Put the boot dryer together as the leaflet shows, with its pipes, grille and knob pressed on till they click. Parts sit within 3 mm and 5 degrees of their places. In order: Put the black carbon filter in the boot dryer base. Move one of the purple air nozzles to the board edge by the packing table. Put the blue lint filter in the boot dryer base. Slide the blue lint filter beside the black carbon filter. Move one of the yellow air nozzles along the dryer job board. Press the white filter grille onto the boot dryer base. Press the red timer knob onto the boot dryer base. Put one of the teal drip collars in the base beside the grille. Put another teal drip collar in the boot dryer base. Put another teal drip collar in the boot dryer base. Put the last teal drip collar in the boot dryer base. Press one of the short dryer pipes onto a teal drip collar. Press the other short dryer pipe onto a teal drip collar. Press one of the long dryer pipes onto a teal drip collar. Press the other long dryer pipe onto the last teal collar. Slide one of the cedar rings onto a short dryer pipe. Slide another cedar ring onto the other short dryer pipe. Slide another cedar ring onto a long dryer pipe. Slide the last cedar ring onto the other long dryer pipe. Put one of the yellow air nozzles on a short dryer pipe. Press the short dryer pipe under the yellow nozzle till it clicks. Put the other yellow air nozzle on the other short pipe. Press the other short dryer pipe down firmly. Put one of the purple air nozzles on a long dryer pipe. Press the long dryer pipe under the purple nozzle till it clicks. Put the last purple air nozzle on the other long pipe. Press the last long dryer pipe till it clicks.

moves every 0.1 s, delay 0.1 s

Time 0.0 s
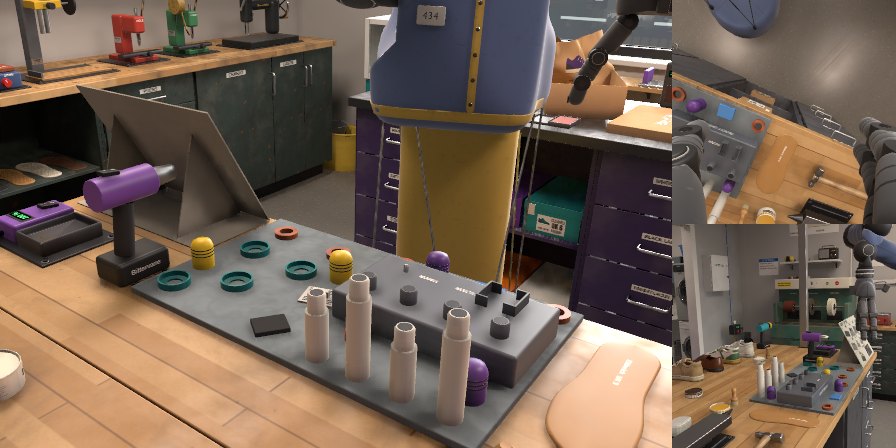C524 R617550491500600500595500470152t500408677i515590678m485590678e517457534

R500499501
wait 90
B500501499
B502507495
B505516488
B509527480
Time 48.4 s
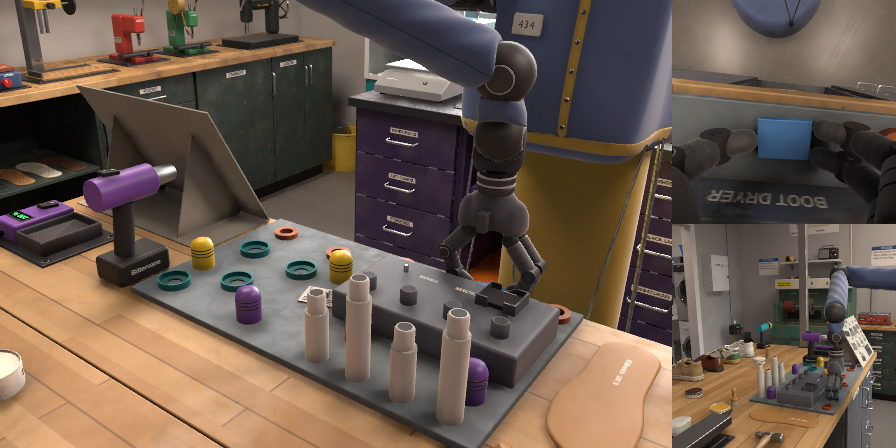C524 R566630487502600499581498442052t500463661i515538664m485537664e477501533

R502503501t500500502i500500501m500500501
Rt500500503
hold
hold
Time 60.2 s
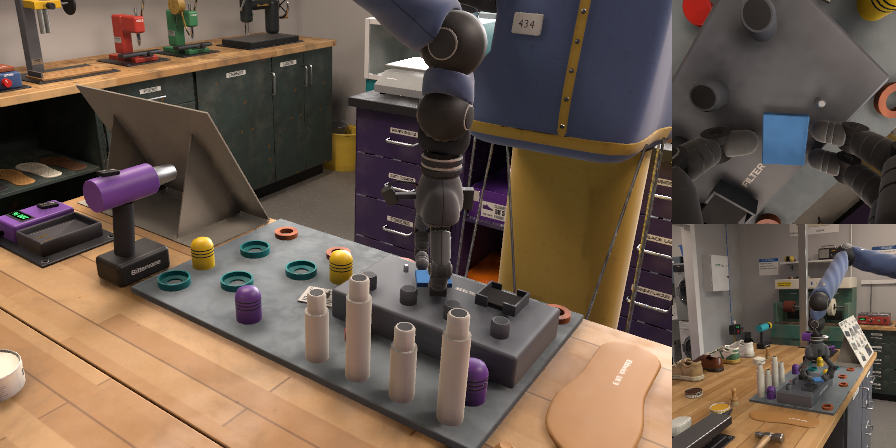C524 R541619475500600501506499600048t500464659i515535661m485535660e477474540

hold
Rt500504500i500495500m500495500
Rt500506500i500495500m500495500
Rt500501500i500499500m500499500
R502501501t500502499i500499499m500499499
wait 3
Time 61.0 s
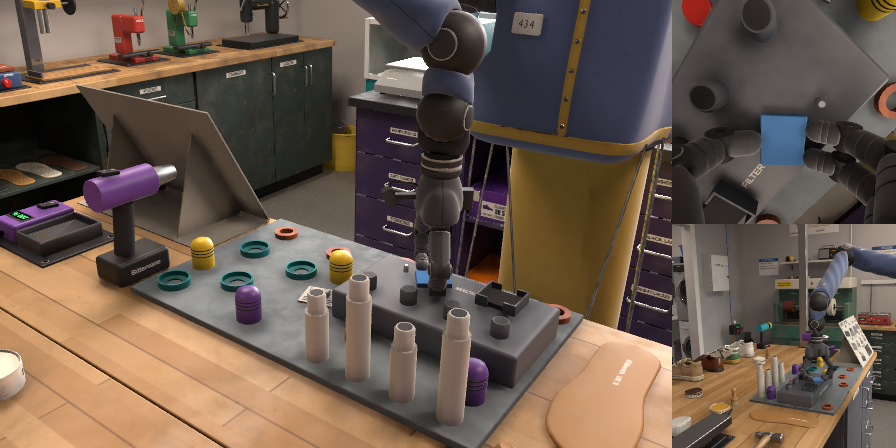C524 R541619475500600501506499600040t500467658i515530660m485530660e477475540

R502489501
R503478500500501500500
R509473494501506500500
R516475489503511500500
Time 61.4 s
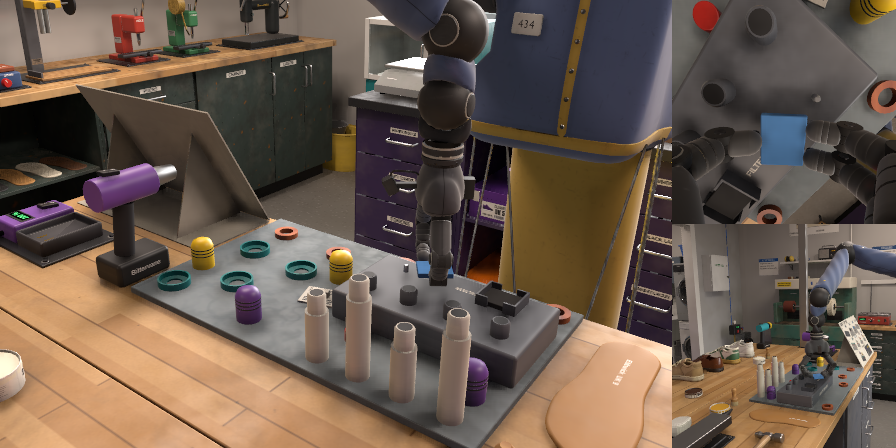C524 R542613475500600501507499600040t500467659i515530660m485530660e477472541

R521483485505514499500e517497484
R522491484505516499500
R523496484504517499500
R521496484504517499500
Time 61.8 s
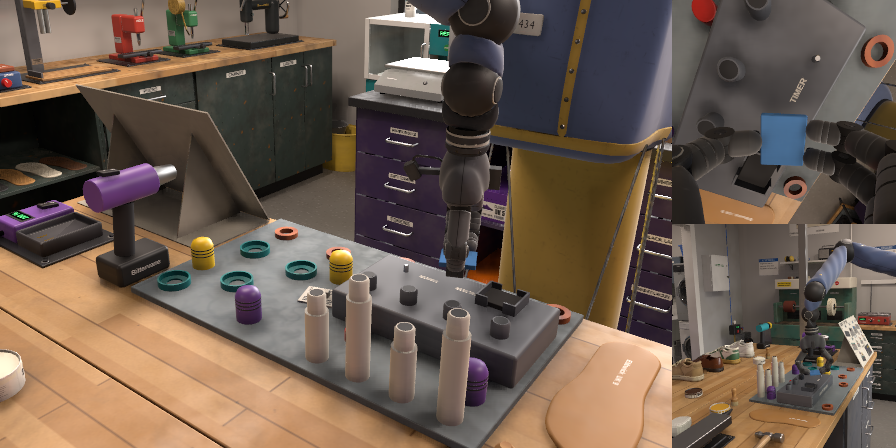C524 R549607469502600506526493596040t500467659i515530660m485530660e483470536

R521496485504516498500
R522496485503516498500
R522498485503516498500
R521502485503515498500
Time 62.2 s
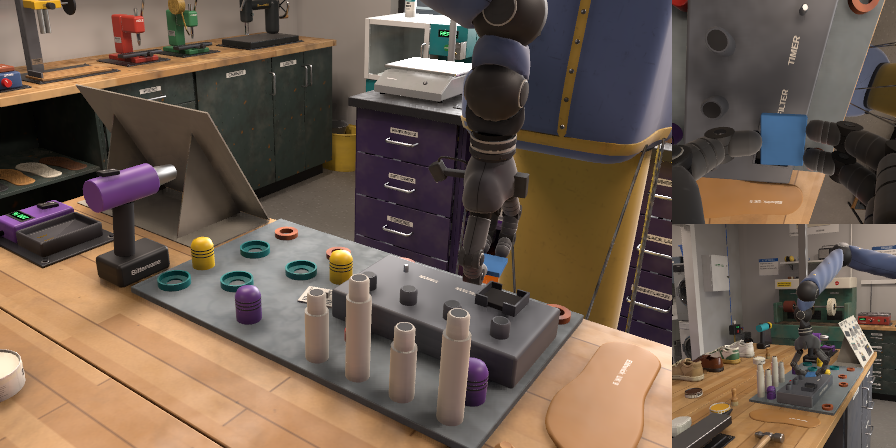C524 R559606462507599511551486585040t500467659i515530660m485530660e488475529

R514511490502510498500e506516489
R508517495501505499500
R503512499
hold
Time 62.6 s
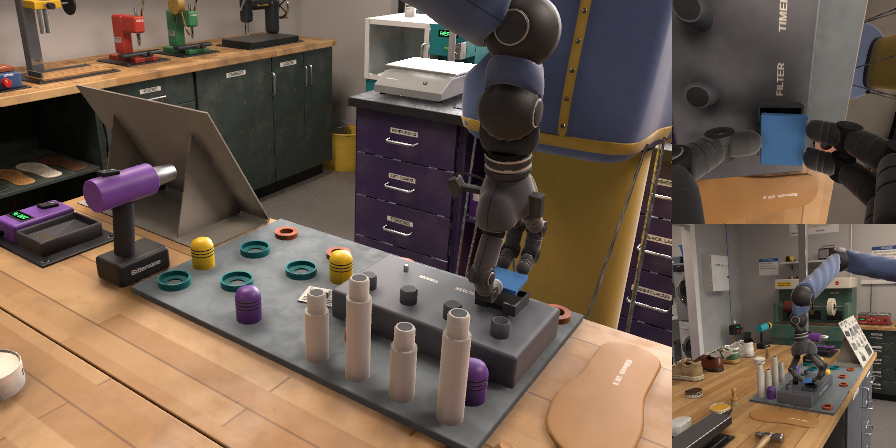C524 R564611458511598514562482577040t500467659i515530660m485530660e491481525

hold
hold
R502501500499501500500
R502504500
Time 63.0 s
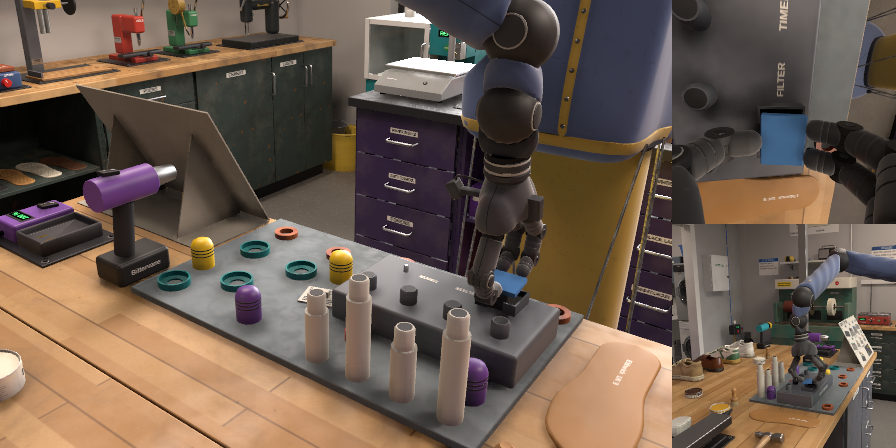C524 R564611458511598513562483577040t500467659i515530660m485530660e491482524

R502505501
R502505500
R501505500
R501505501
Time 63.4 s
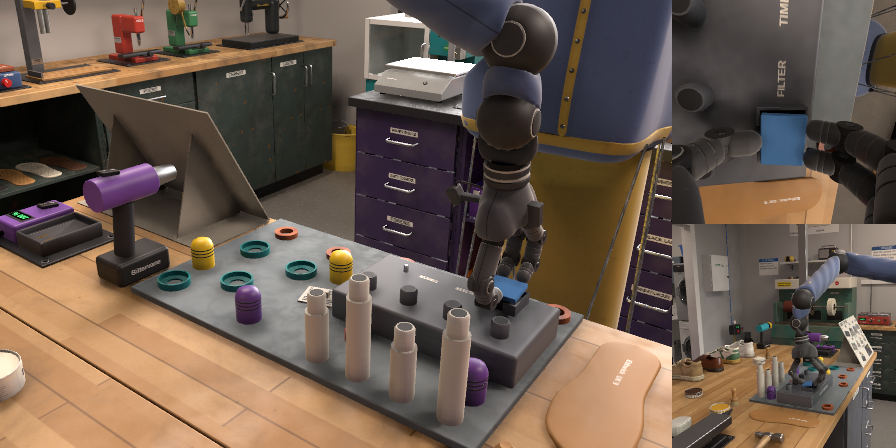C524 R564614458512599512562483576040t500467659i515530660m485530660e490484524

hold
R502500500
hold
R502499500500500501500
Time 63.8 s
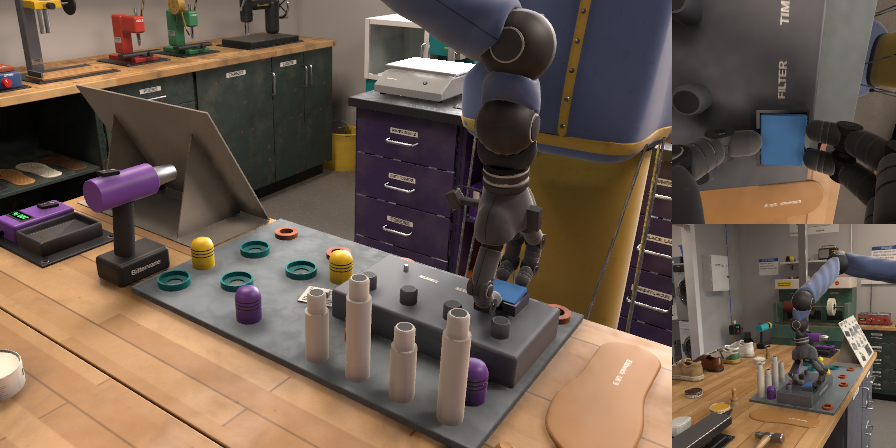C524 R564615458512599512562483576040t500467659i515530660m485530660e490485524

hold
Ri500499500m500499500
Rt500501500
Rt500499500i500501500m500501500
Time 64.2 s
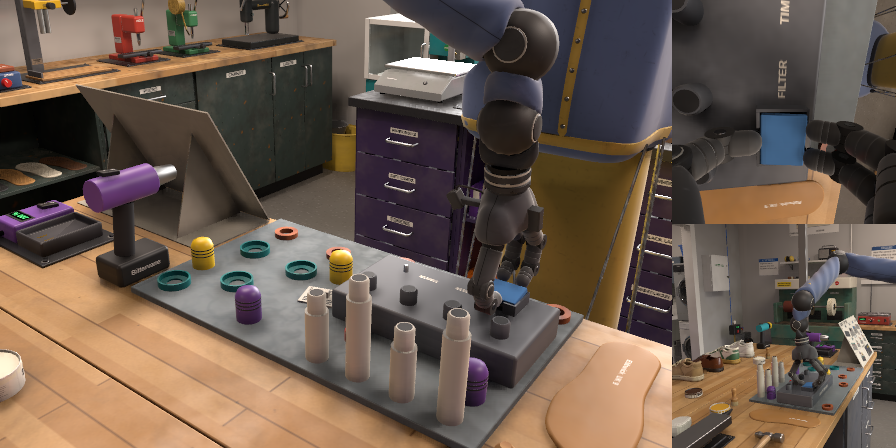C524 R564615458511599512562484576040t500467659i515530660m485530660e491484524

Rt500498500i500502500m500502500
Rt500496500i500504500m500504500
Rt500496501i500504500m500504501
Ri500504501
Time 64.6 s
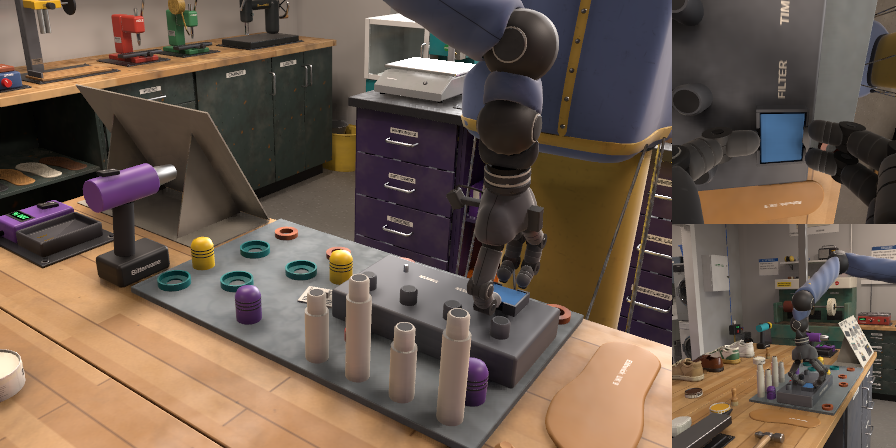C524 R564615458511599512562484576046t500464659i515533660m485533660e491484524

Rt500499501m500502501
hold
hold
R500486501t500502499i500499500m500499500
R497474503500501500500t500503499
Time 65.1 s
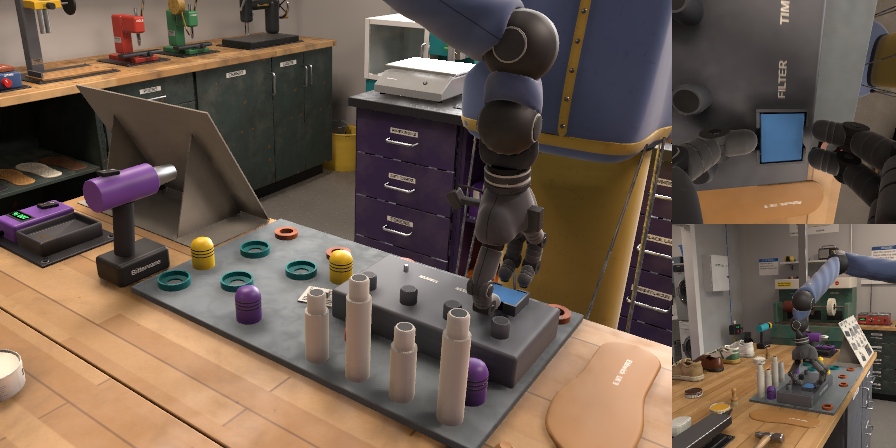C524 R564615458511599512562483576050t500463660i515535661m485535661e491484524

R484474513499504501500t500501500
R469482524498506502500t500501500e470488531
R460491530498508502500e465491537
R457498532498509502500e464496539
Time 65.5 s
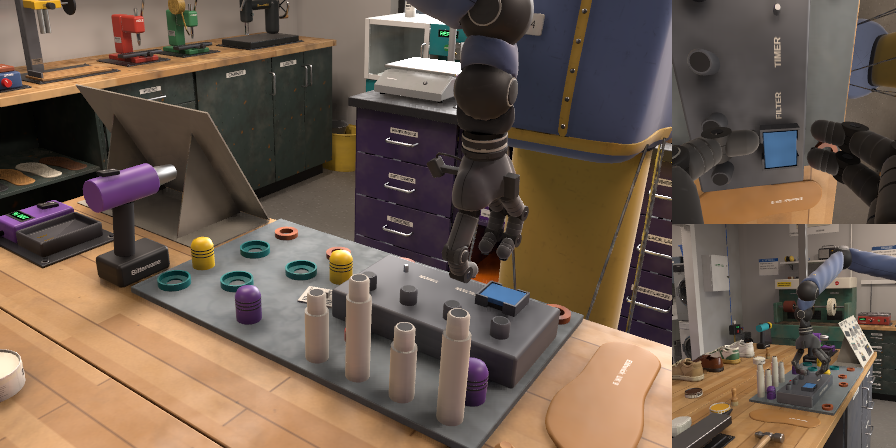C524 R555605465510599509568487572047t500465659i515535661m485534661e483478532

R457501532498509503500
R459502532498509503500
R459502532499509503500
R458501532499509503500e472500541
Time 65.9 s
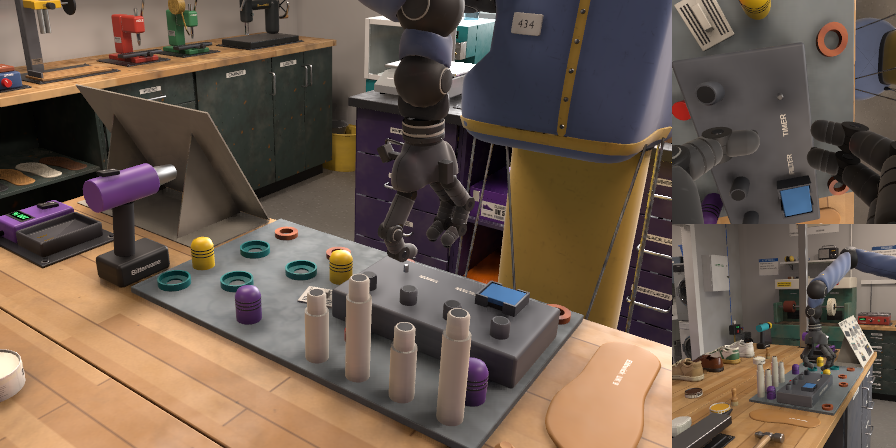C524 R535606479507600504578492563047t500465659i515535661m485534661e468477550

R458501532498509503500e475498542
R458502532498509504500e476501542
R458503531499509504500e477503542
R460506529499508503500e480505540
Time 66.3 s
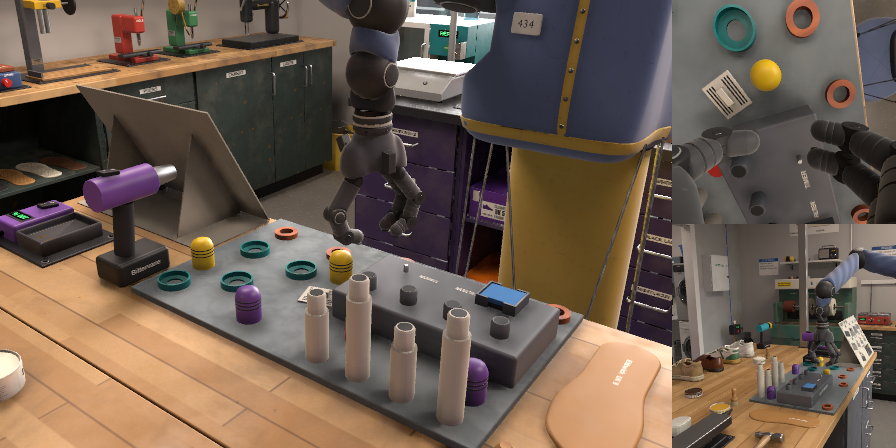C524 R519607491504600501585497553047t500465659i515535661m485534661e456477569

R474513520500506502500
R487519511500503502500
R497513503
hold
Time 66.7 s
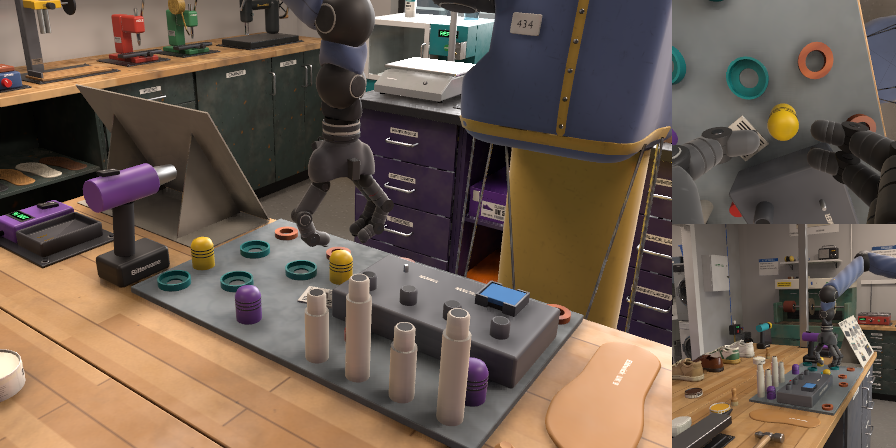C524 R505614500501600499589500545047t500465659i515535661m485534661e450480580

hold
hold
hold
hold
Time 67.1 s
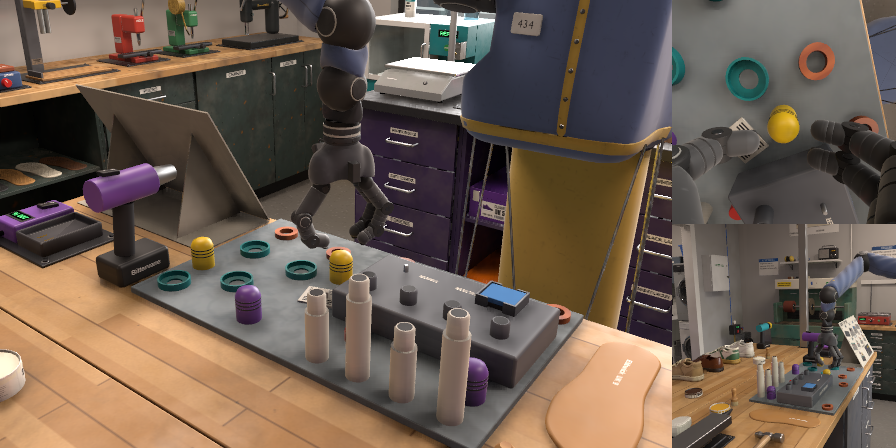C524 R506614500500600499589500545047t500465659i515535661m485534661e450481580

hold
hold
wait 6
R501508500
R501518500501501500500
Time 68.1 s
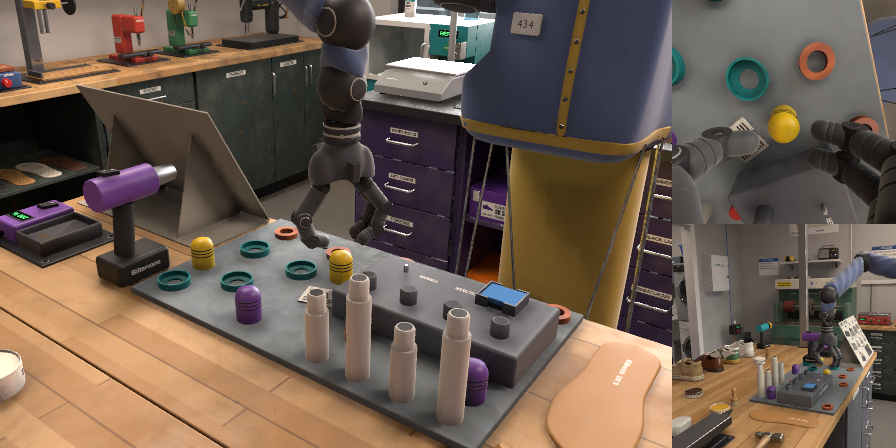C524 R506614500500600499589500545047t500465659i515535661m485534661e450481580

R501526500
R501529500e498519493
R501525501e499516494
R501515500
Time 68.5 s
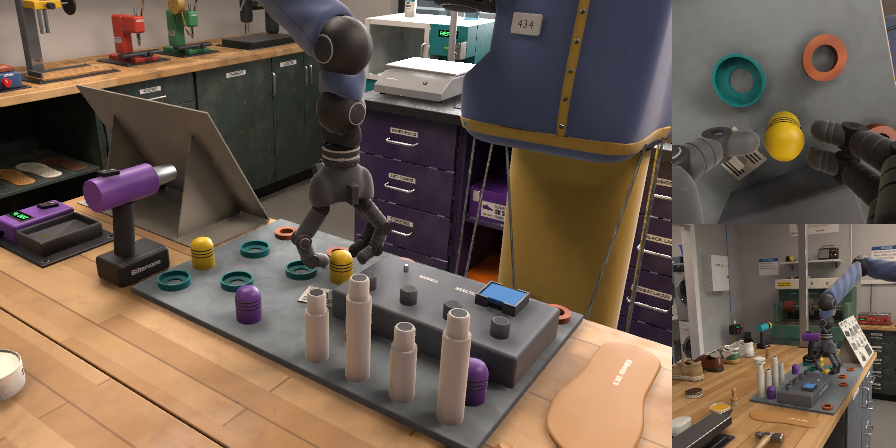C524 R505625500501600501590499545047t500465659i515535661m485534661e450488577

R502506501
hold
hold
R501499500
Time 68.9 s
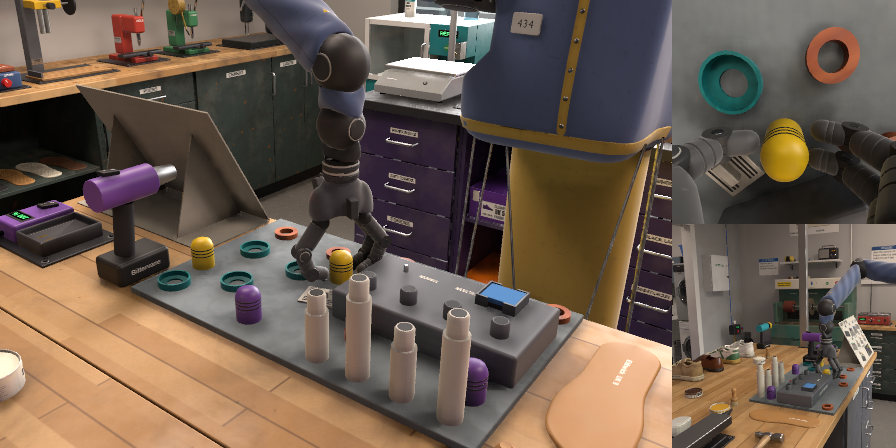C524 R505629500500600500590500544047t500465659i515535661m485534661e450490576

hold
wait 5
Ri500498499m500499499
Rt500509500i500490499m500490499
Rt500510499i500489499m500489499
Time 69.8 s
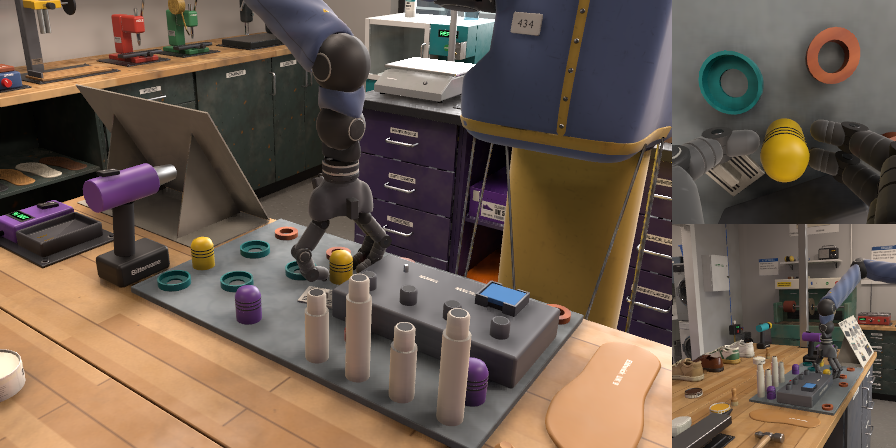C524 R505629500500600500590500545046t500465659i515533661m485534661e450490576

Rt500512499i500488499m500488499
Rt500504497i500497498m500497498
Rt500510494i500493496m500492495
Rt500516490i500488493m500487492
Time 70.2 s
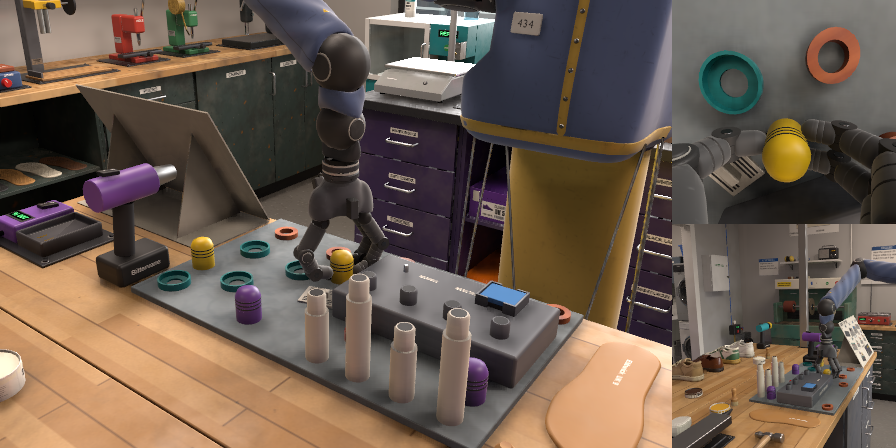C524 R505629500500600500590500545030t500473659i515525660m485526660e450490576

Rt500516492i500487494m500486493
Rt500517492i500485493m500484493
hold
hold
R501486502
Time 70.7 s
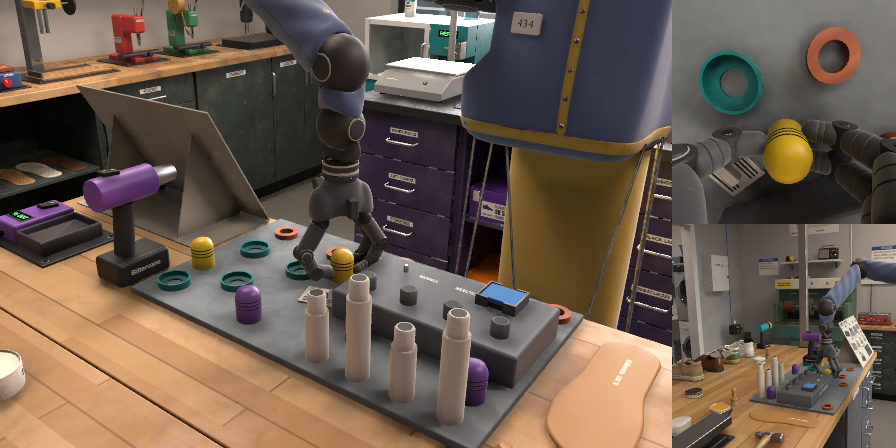C524 R505629500500600500590500544029t500474658i515525660m485526660e450490576

R499474507
R494474524499500499500
R489483542e485490548
R486492551500500499500
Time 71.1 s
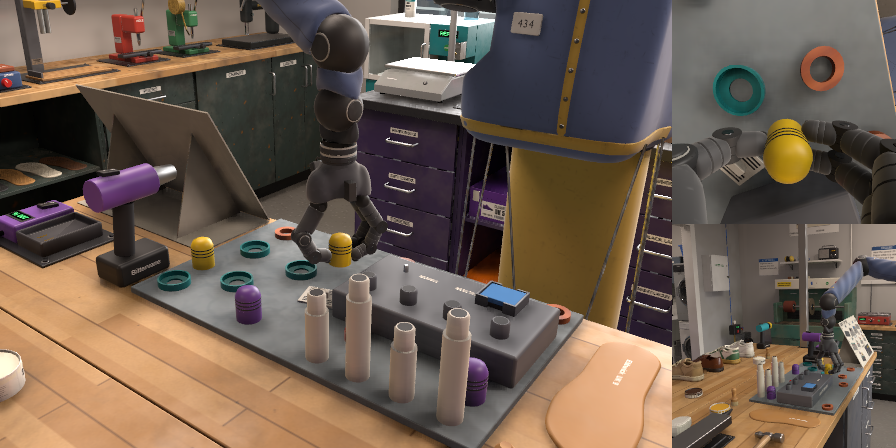C524 R504622505501600499590500544029t500474658i515525660m485526660e447486584

R485497552501500498500
R485501552501500498500
R486504549
R492512535e490520540
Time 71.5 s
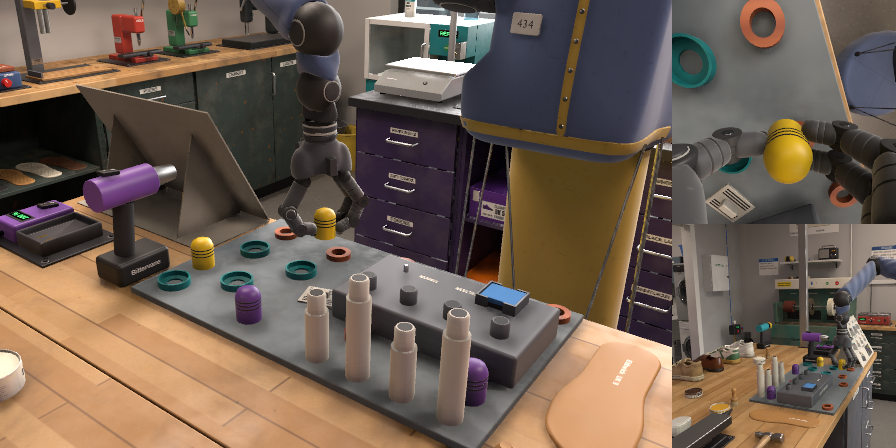C524 R497620527503600499589498545029t500474658i515525660m485526660e441486608

R496518519e492528523
R500513506501499499500
R501504501
hold
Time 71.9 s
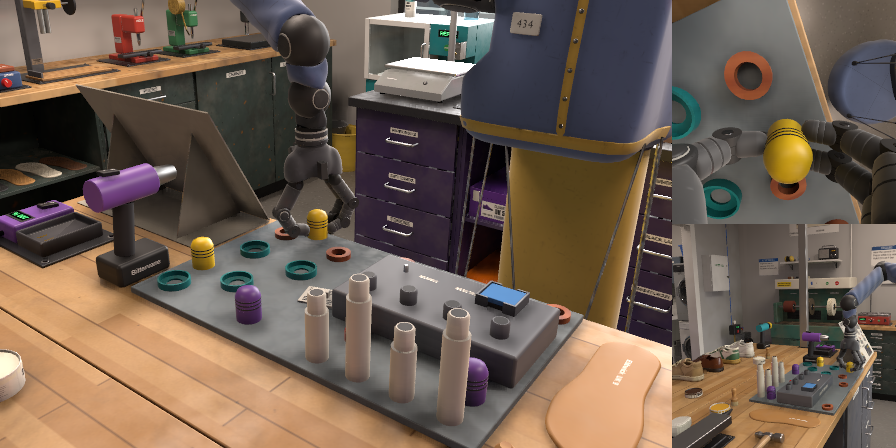C524 R494626537504600499589497545029t500474658i515525660m485526660e438495619

hold
hold
hold
R501504499500501501500
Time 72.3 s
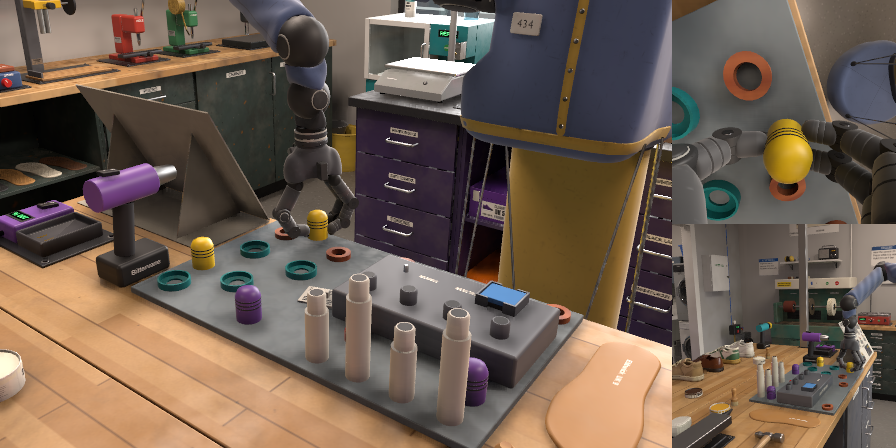C524 R494626537504600499589496545029t500474658i515525660m485526660e438495620

R501508499499501501500
R502508499
R502506500
hold
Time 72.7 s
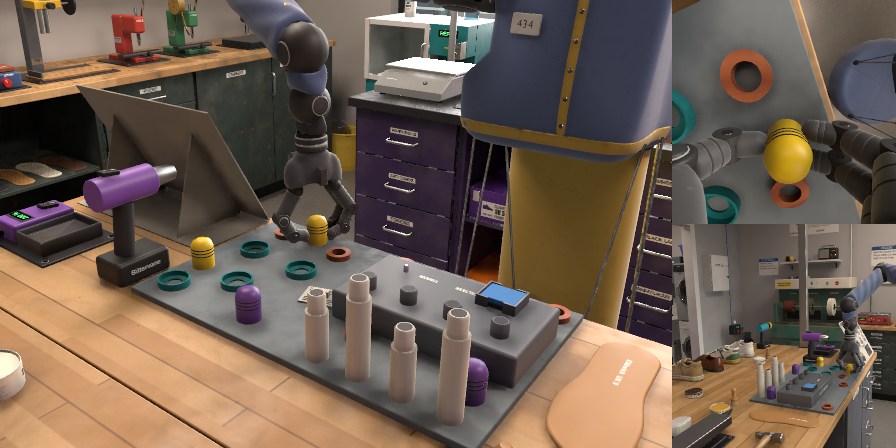C524 R494629537504600499589497545029t500474658i515525660m485526660e438496619

hold
Rt500509497i500492497m500491497
Rt500500501i500499500m500499500
Rt500498500i500501500m500501500
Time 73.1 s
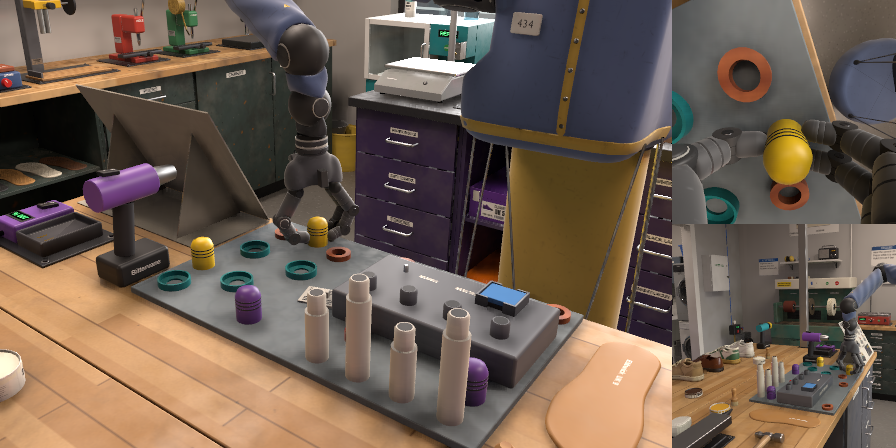C524 R494630537504600499589497545029t500474658i515525659m485526660e438497618

R501501501t500497500i500503500m500503500
Rt500496500i500504500m500504500
Rt500495501i500505500m500505500
Rt500496500
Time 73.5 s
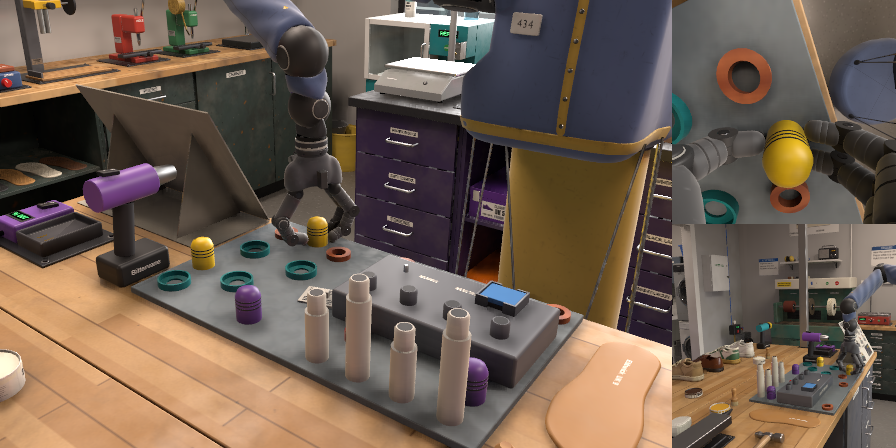C524 R494630537504600499589497545037t500470658i515529660m485530660e438497619

Rm500502500
Rt500499500
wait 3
R502486500
R502473499
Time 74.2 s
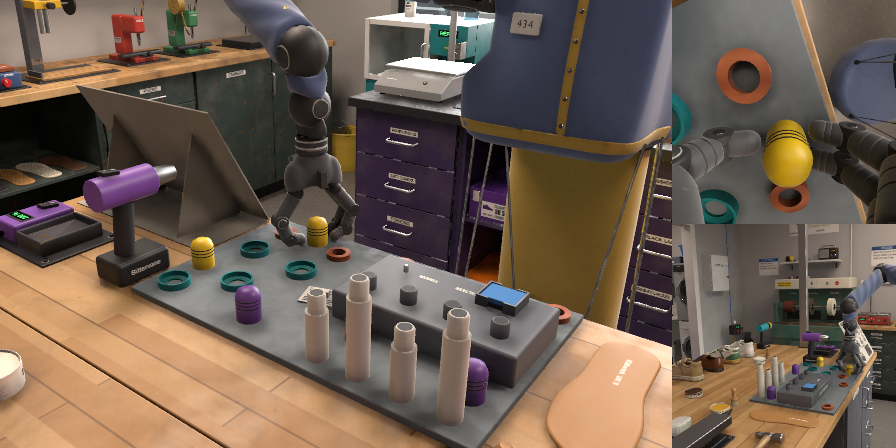C524 R494630537504600499589497545043t500467658i515532660m485532660e438497619

R502461494500498501500e503478504
R502458487501495501500e504476496
R503472472501489500500e506481478
R503490460501484501500
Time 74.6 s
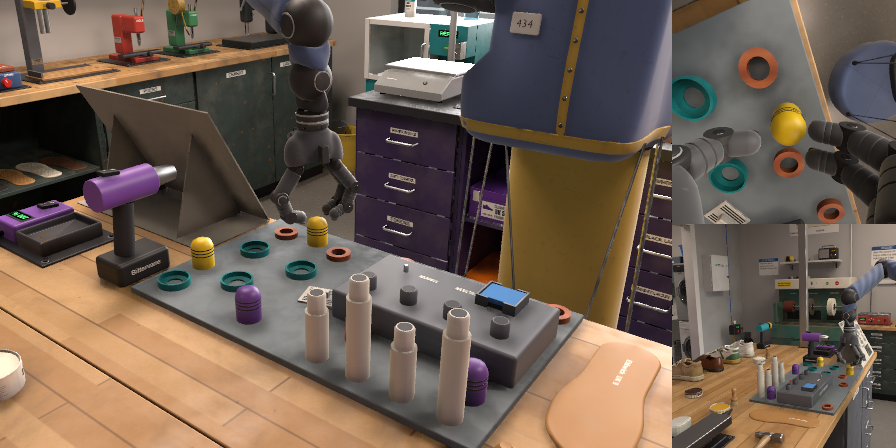C524 R494616534503600498588498548043t500467658i515532660m485532660e439489619

R503500455501482501500
R504502455500482501500
R505502456499482501500
R505501457499482501500e511496461
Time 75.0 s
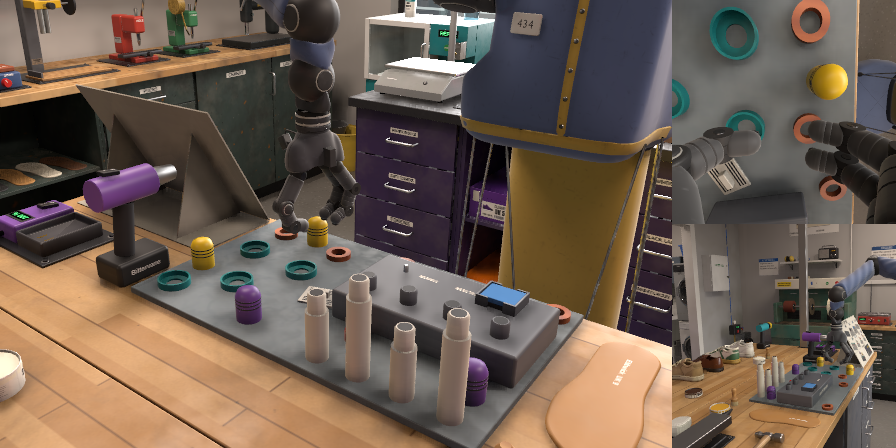C524 R495614516502600500573498568043t500467658i515532660m485532660e443485601

R504501457499482501500
R504502456499482501500
R504504456499482501500
R504507458499483502500
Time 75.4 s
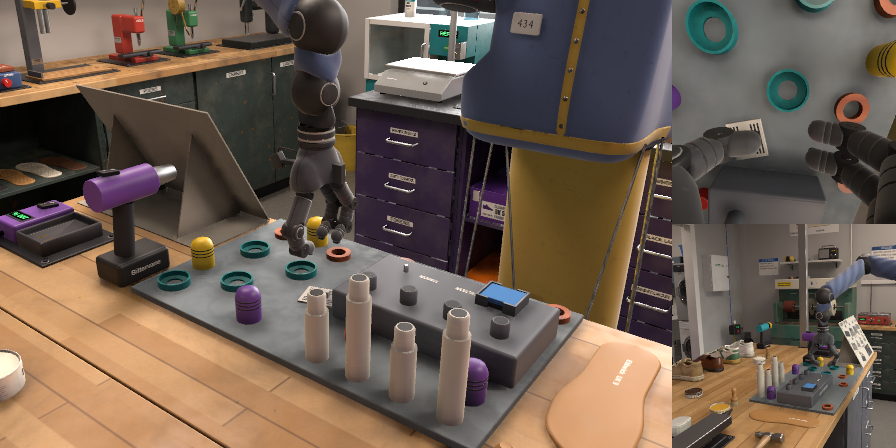C524 R496616497502600501552498586043t500467658i515532660m485532660e448484583

R504513472499488501500
R503518487499495501500e504511486
R501512497498498501500
R501503500
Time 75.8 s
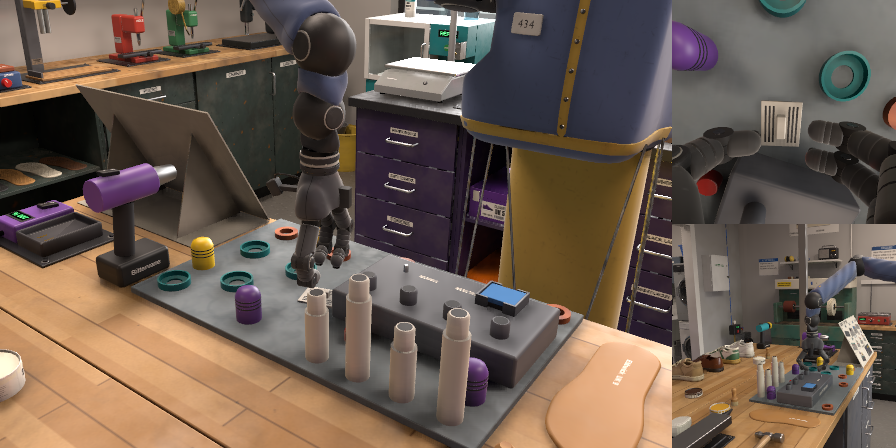C524 R497622484500600501535499594043t500467658i515532660m485532660e453487570

hold
hold
R501507500t500509500i500492500m500492500
R501515501500500499500t500503500i500499500m500498500
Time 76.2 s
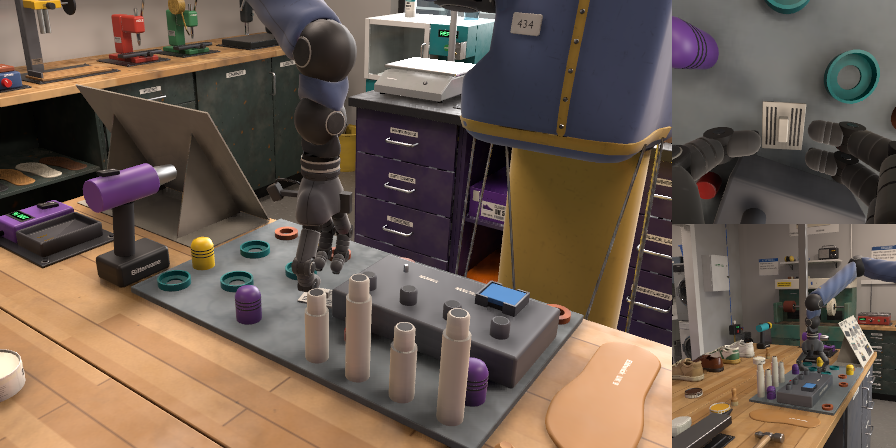C524 R497623484500600499535501594043t500467658i515532660m485532660e453487570

R502516501t500508497i500495498m500494497
R501512500t500502500i500496500m500495500
R502506500i500496501
Rt500501501i500497501m500497501
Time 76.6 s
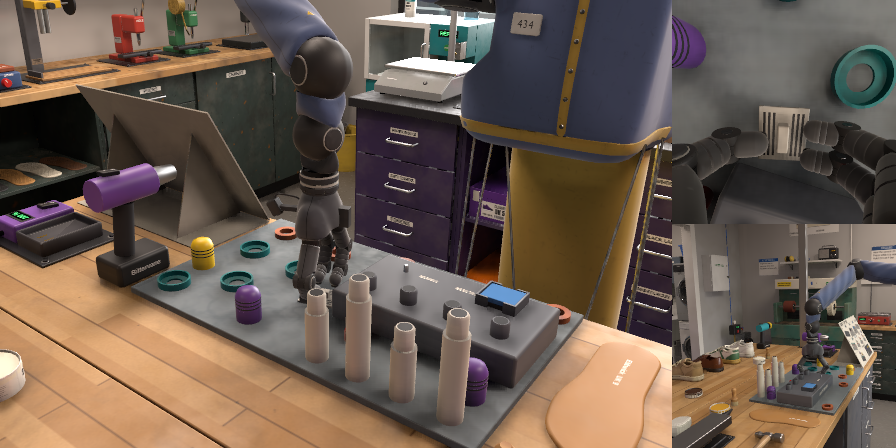C524 R497629484501600500535500594029t500474657i515526659m485526659e452492569

Rt500502501i500496501m500496501
Rt500503500m500497500
Rt500501499i500499499m500498499
Rt500507496i500494497m500494497
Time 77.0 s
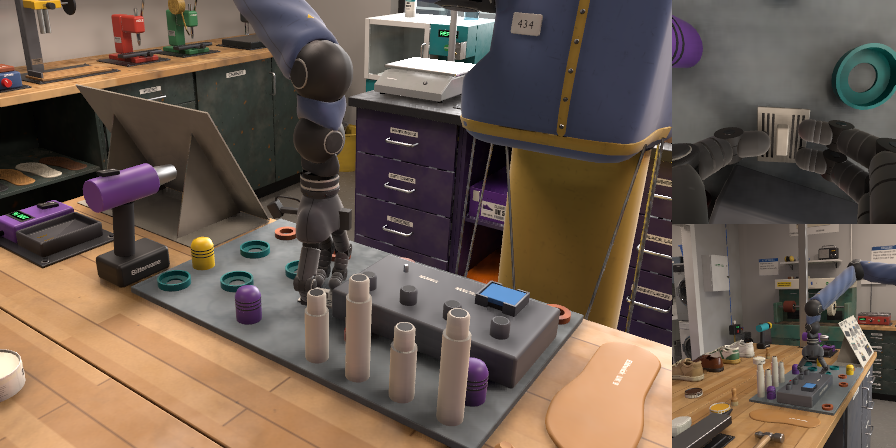C524 R497630484501600499535500594024t500476659i515522660m485521660e452492569

Rt500504500i500495500m500495500
hold
Rt500502502i500497501m500497501
Rt500503501i500496500m500496500
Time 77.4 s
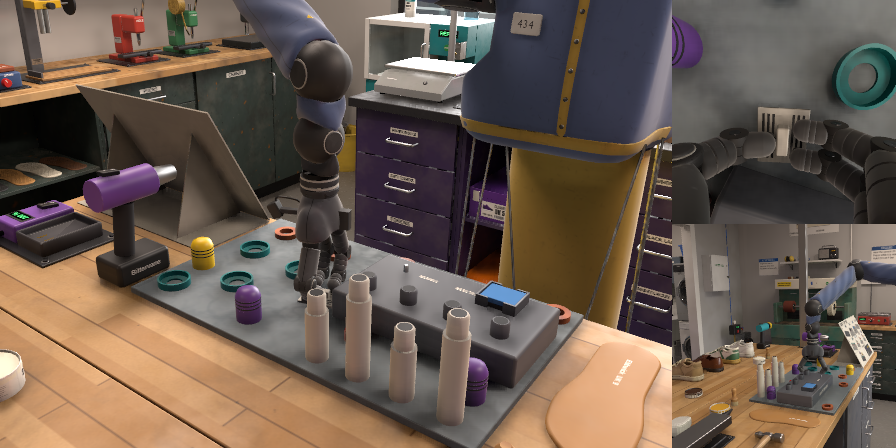C524 R497630484501600499535500594014t500480658i515517660m485517659e452492569

Ri500495500m500495500
Rt500501500i500496500m500499500
Rt500503498i500498499m500498499
Rt500510494i500493496m500493496
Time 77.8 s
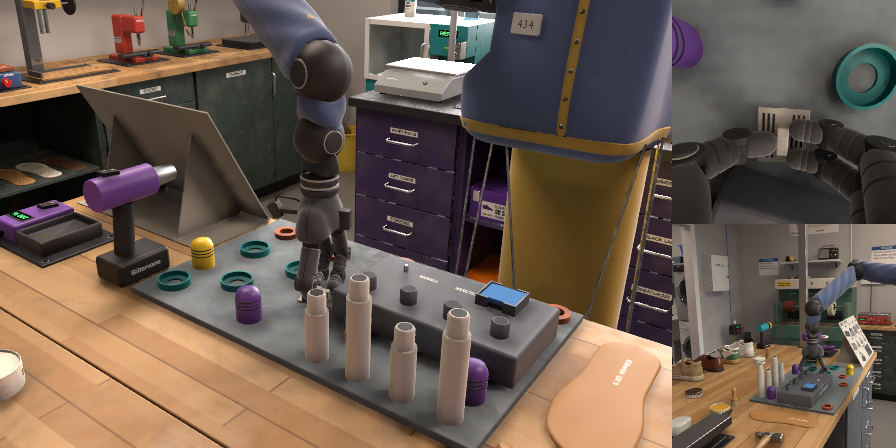C524 R497630484501600499535500594009t500482659i515514660m485514660e452492569

Rt500516490i500488493m500487493
Rt500517489i500487492m500486492
Rt500517490i500486492m500485492
hold
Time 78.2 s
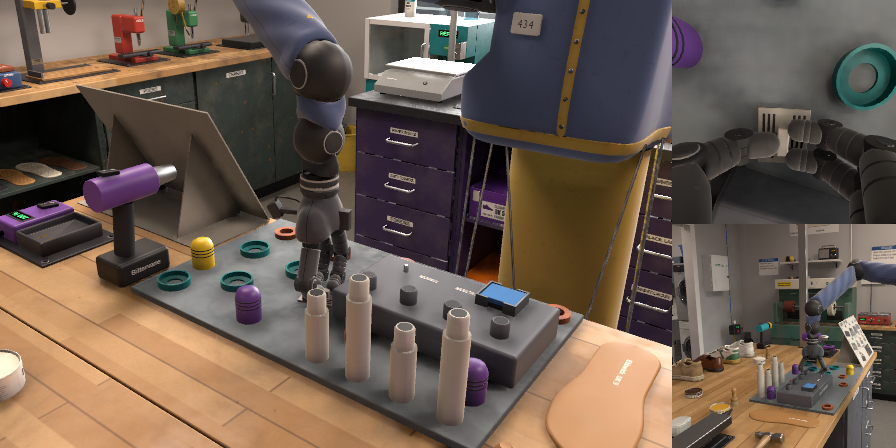C524 R497630484501600499535500594006t500484657i515513659m485513659e452492569

hold
R501486500
R502472500e501483505
R507459498500501500500e503474505
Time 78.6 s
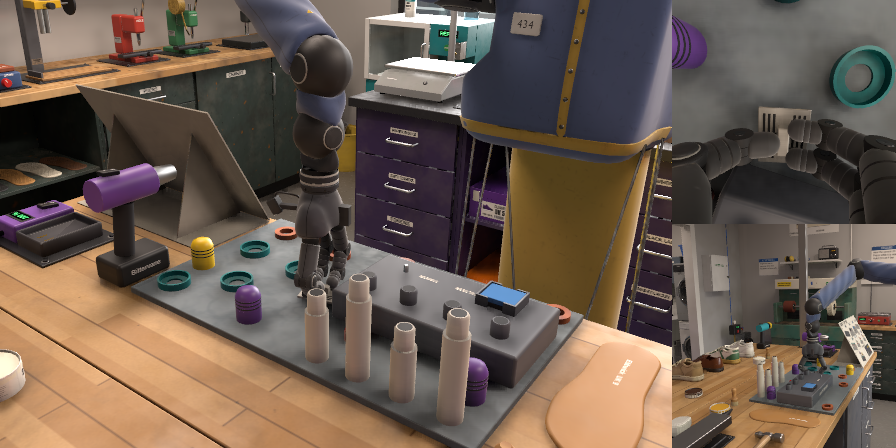C524 R497626484501600499535500594006t500485657i515513659m485513659e452491570

R513453496500502500500
R523454491500503500500
R535462486501504500500
R544475483501506500500
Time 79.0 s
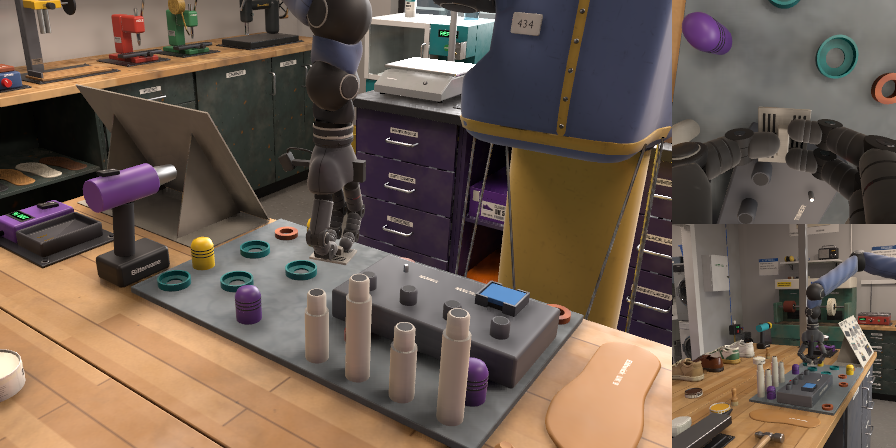C524 R504608481501600498538501592006t500485657i515513659m485513659e454480571

R549487481501507500500e520496467
R550494481500507500500e522499465
R551497481500507500500e523503464
R551499482500507500500e524506464
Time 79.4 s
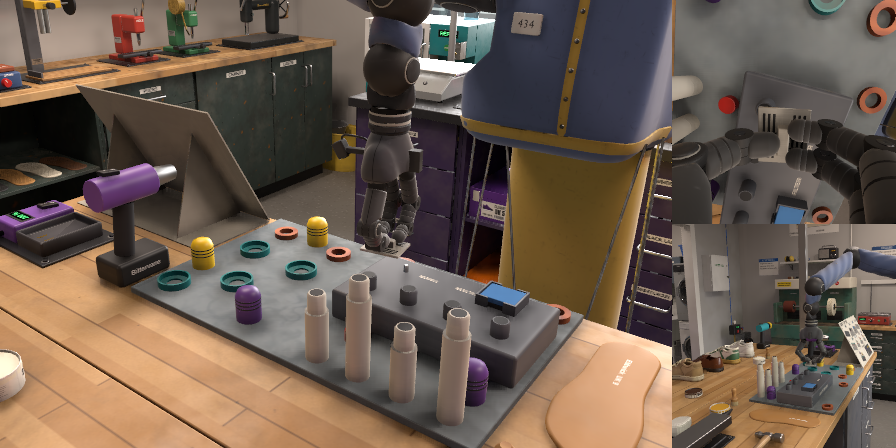C524 R525603473500600499547501588006t500485657i515513659m485513659e464476557

R552499481500506499500e525506465
R552499480500506499500
R551499481500507500500
R550501482499507500500
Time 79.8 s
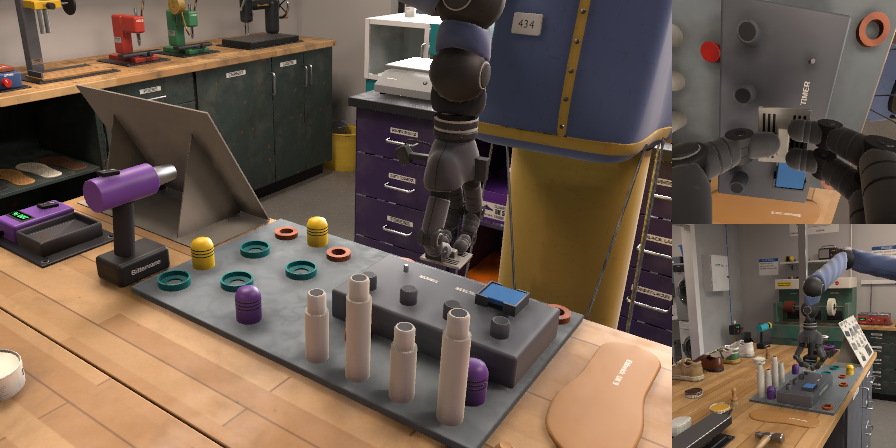C524 R547603465501600500556500583006t500485657i515513659m485513659e475478541

R548504483499506500500
R534512488499504499500e521513477
R517517494
R506513499500501500500
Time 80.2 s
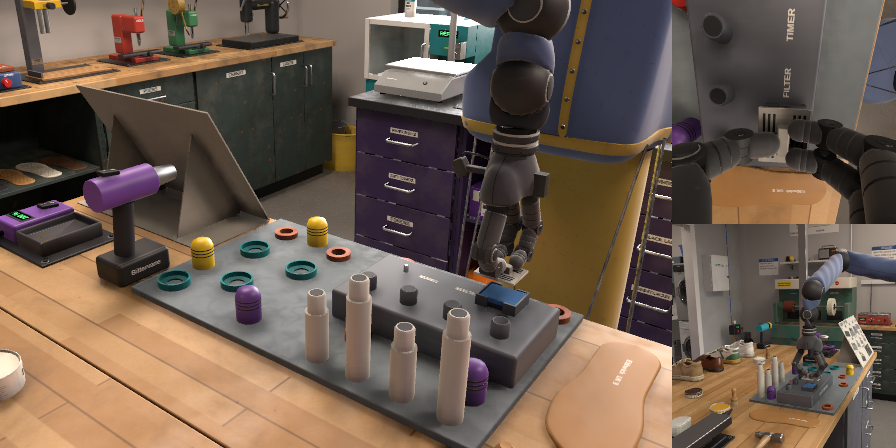C524 R563607458501600499562500578006t500485657i515513659m485513659e487482528

hold
hold
hold
R502502500499499500500
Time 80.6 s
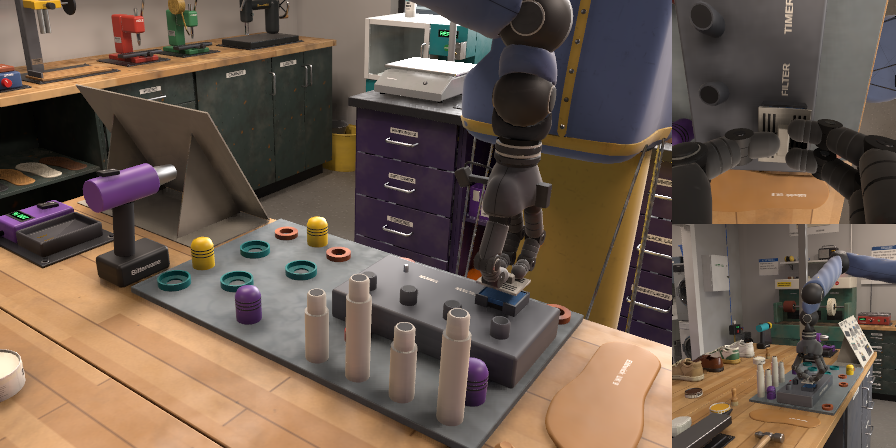C524 R564609458501600499563500578006t500485657i515513659m485513659e488484526

R501506500
R501508500
R501509500
hold
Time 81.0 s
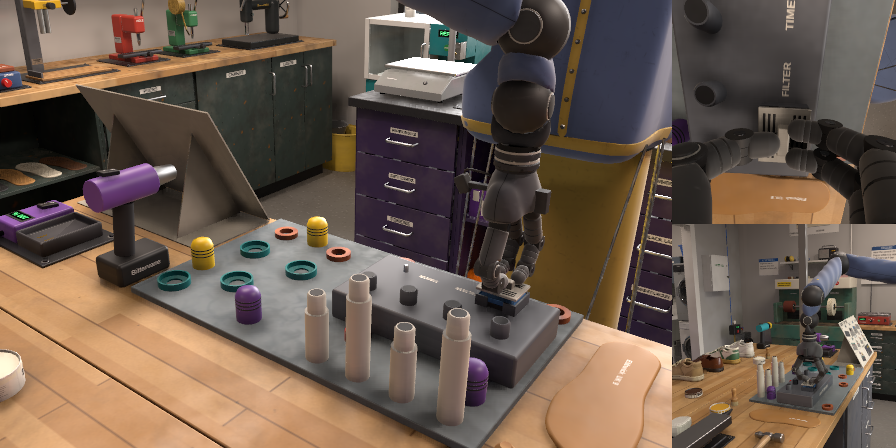C524 R564612458501600499562501578006t500485657i515513659m485513659e488486526

hold
R501500500
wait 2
R501503500
R501506501
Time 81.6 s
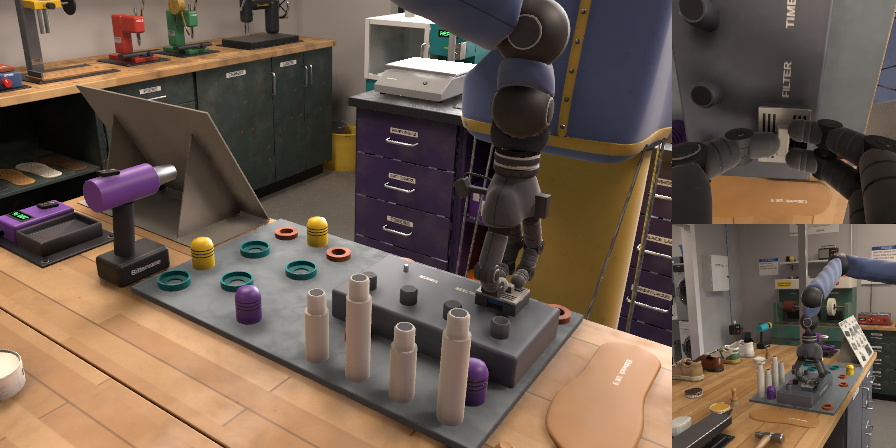C524 R564613458501600498562501578006t500485657i515513659m485513659e488487525

R501508501
R501510501
hold
hold
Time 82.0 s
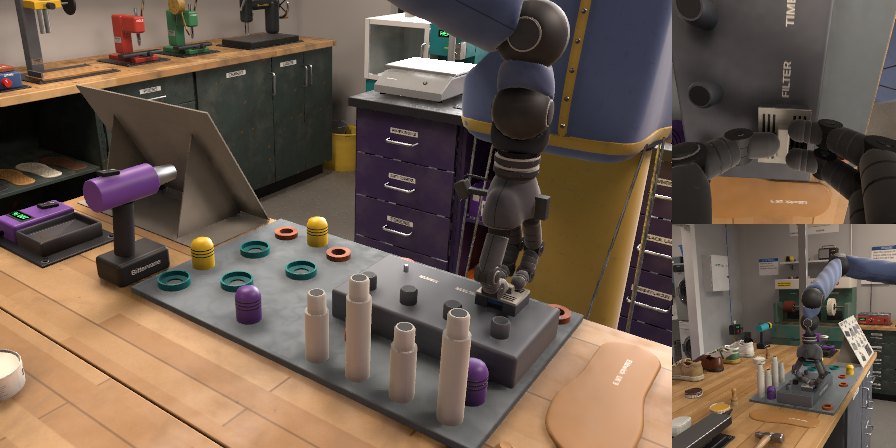C524 R564614458501600498562501578006t500484657i515513658m485513659e488488525

R501504500
R501500500
R501498500
R501496501
hold
